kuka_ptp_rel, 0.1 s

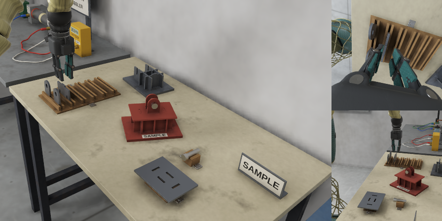R joints 137 3 29 111 -39 -37 -12, 655 -5 117, 0 -1 -100, 91 -42 0, 26. Torso joints 665. Base. Camera -286 -851 708, 79 34 -51, 44 -90 8

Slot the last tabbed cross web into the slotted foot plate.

PTP_REL {A1 -0.14, A2 0.03, A3 -0.05, A4 0.17, A5 0.30, A6 0.55, A7 -0.56}
SET_torso({t1 -0.9})
